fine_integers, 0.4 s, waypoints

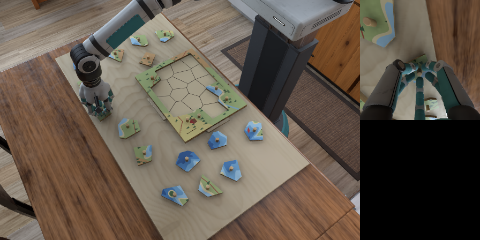R 818 -46 39, 7 -1 -100, 35 -94 3, 24, tips 0 -20 147, 19 -6 146, 12 17 147, -12 16 147, -19 -6 146. Base. Camera 893 624 907, -28 -45 -85, -83 55 -1
81781,-4614,3913,30714,5562,1024,2440,0,-2009,14665,1863,-622,14632,1181,1683,14703,-1203,1593,14662,-1909,-625,14634,0,0,0

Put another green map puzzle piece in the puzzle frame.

81696,-4614,3896,30716,5561,1026,1653,0,-1559,14665,1513,-472,14632,931,1233,14603,-953,1243,14662,-1560,-525,14634,2,0,-2
